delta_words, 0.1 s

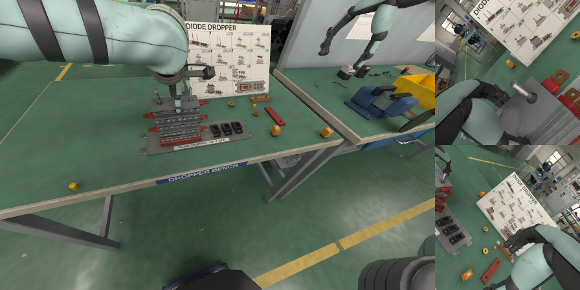R 261 84 330, 0 100 0, -43 1 90, 63, tips 13 2 105, 20 77 105, 5 78 105. L -96 250 366, 0 100 0, 31 0 -95, 53, tips 12 -6 104, 20 -72 105, 6 -72 105. Base. Camera 397, 7 76 65, 100 -9 0

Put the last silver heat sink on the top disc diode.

R right 3 down 17 away 14 cw 7 close 7t500504500i500498500m500498500 L right 1 down 1 tipaway 0 open 2t499500500i500498500m500499500 B500500500
